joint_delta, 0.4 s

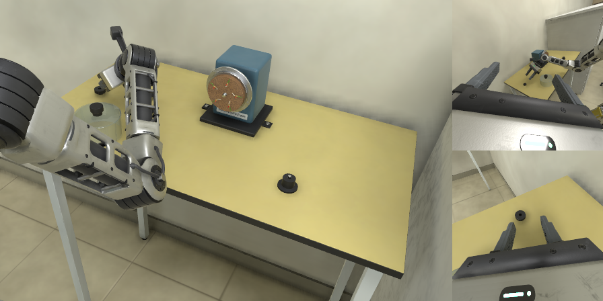R joints 25 26 -11 98 54 -68 141, 568 -180 914, 61 53 -59, 75 -64 20, 52. L joints 32 31 26 132 -74 87 -34, 347 189 1221, 40 -91 -7, -84 -33 -43, 110. Torso joints 404. Camera -350 -518 1436, 79 3 -61, 9 -99 7

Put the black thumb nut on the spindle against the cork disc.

R599422445386447440606500
